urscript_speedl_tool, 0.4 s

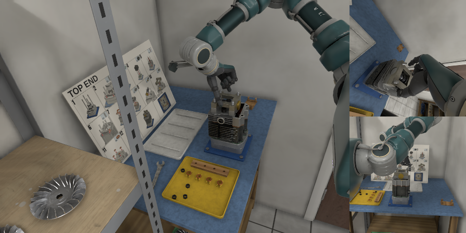R 126 430 728, 31 94 -15, 44 0 90, 58, tips 15 -3 124, 15 97 125, 6 44 73, -10 40 64, -22 40 58. Base. Camera 1443, -6 57 82, 99 10 0

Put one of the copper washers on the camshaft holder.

speedl(in_tool([-0.021, 0.001, -0.054, 0.00, 0.00, 0.00]), a=5)
rq_move(102)
set_thumb([0.000, 0.000, 0.000])
set_index([0.000, 0.000, 0.000])
set_middle([0.000, 0.000, 0.000])
set_ring([0.000, 0.000, 0.000])
set_little([-0.001, 0.001, 0.002])
set_base([0.000, 0.000, 0.000])
